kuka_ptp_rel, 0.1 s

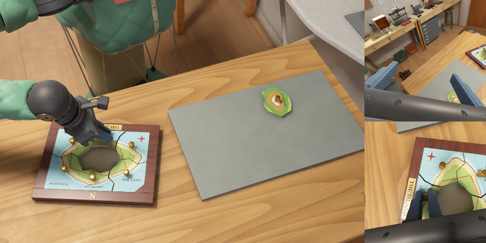R joints 118 85 -112 138 -74 67 -25, 512 -314 42, 12 43 -89, 97 -25 1, 12. L joints 91 57 -44 110 -81 71 -18, 717 246 461, 58 -67 -46, -81 -42 -40, 110. Torso joints 482. Camera 1066 -466 913, -46 32 -83, 57 82 0

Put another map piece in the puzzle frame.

R: PTP_REL {A1 0.00, A2 -0.14, A3 0.01, A4 -0.04, A5 -0.03, A6 0.11, A7 0.09}
R: GRIP(32.3)
